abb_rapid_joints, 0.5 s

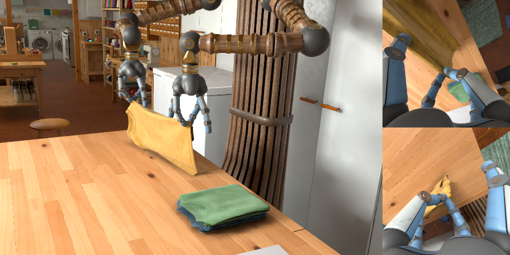R joints 31 73 -98 103 71 -86 -111, 625 -44 1061, 0 0 -100, -100 -8 0, 0, tips 0 -10 177, 115 0 177, 1 5 173, -115 0 177. L joints 72 71 -99 111 69 -89 45, 593 386 1061, 0 0 -100, -100 -8 0, 0, tips 0 5 179, 115 0 177, 0 -15 179, -115 0 177. Torso joints 545. Base. Camera 1319 1535 1440, -52 -81 -28, -85 53 3
T_ROB_R: MoveAbsJ [31.5,73.2,-98.4,103.2,71.4,-85.8,-110.8], vmax, fine, tool0;
T_ROB_R: g_MoveTo 0.0;
T_ROB_R: Set_thumb [0.0,-10.2,176.6];
T_ROB_R: Set_index [115.1,0.0,177.2];
T_ROB_R: Set_middle [0.6,4.5,172.7];
T_ROB_R: Set_ring [-115.3,0.0,177.1];
T_ROB_L: MoveAbsJ [71.7,70.7,-99.0,111.0,68.6,-88.7,45.5], vmax, fine, tool0;
T_ROB_L: g_MoveTo 0.4;
T_ROB_L: Set_thumb [0.0,5.3,179.3];
T_ROB_L: Set_index [115.1,0.0,177.2];
T_ROB_L: Set_middle [0.5,-14.7,179.1];
T_ROB_L: Set_ring [-115.4,0.1,177.0];
Set_torso [545.3];
Set_base [0.0,0.0,0.0];

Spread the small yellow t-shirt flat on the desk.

T_ROB_R: MoveAbsJ [28.7,71.3,-98.8,93.9,70.0,-82.6,-116.4], vmax, fine, tool0;
T_ROB_R: Set_thumb [0.0,9.1,163.4];
T_ROB_R: Set_index [115.2,0.0,177.1];
T_ROB_R: Set_middle [-0.1,-17.1,156.8];
T_ROB_R: Set_ring [-115.7,0.0,177.0];
T_ROB_L: MoveAbsJ [67.1,69.1,-99.6,101.9,67.2,-85.2,41.8], vmax, fine, tool0;
T_ROB_L: g_MoveTo 0.0;
T_ROB_L: Set_thumb [0.0,-19.4,162.0];
T_ROB_L: Set_middle [0.4,20.6,154.1];
T_ROB_L: Set_ring [-115.2,0.0,177.0];
Set_torso [544.0];
